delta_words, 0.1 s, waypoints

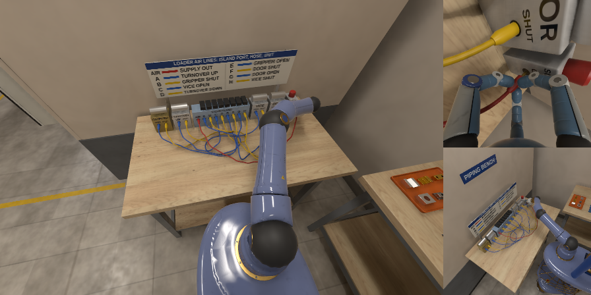R 428 648 794, 10 69 71, 61 -61 51, 10, tips 0 -14 132, 9 4 131, -13 6 131. Base. Head -12 52. Camera 709, 0 79 62, 100 0 0

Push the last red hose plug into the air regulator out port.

R left 1 up 2 near 4 tipaway 0 close 9t499517486i492497497m519484480 B500500500
